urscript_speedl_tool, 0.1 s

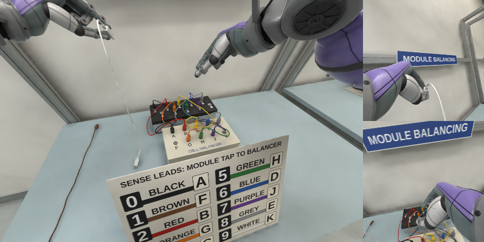R 49 141 333, -64 76 10, 16 0 99, 16, tips 15 25 124, 15 68 126, 6 44 74, -10 40 66. L -188 63 370, 65 59 48, -1 64 -77, 0, tips 14 -36 124, 16 -57 125, 7 -45 62, -10 -43 56. Base. Head 0 46. Camera 510, 0 72 70, 100 0 0

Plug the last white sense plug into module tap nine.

speedl(in_tool([0.052, -0.002, 0.041, 0.11, -0.01, -0.11]), a=5) # right
rq_move(213) # right
set_thumb([0.000, 0.000, 0.000]) # right
set_index([0.000, 0.000, 0.000]) # right
set_middle([0.000, 0.000, 0.000]) # right
set_ring([0.000, 0.000, 0.000]) # right
speedl(in_tool([0.056, -0.070, -0.067, 0.00, 0.00, 0.00]), a=5) # left
rq_move(255) # left
set_thumb([-0.003, 0.066, 0.035]) # left
set_index([-0.012, -0.065, 0.040]) # left
set_middle([0.000, 0.000, 0.000]) # left
set_ring([0.000, 0.000, 0.000]) # left
set_base([0.000, 0.000, 0.00])
set_head([0.00, 0.00])
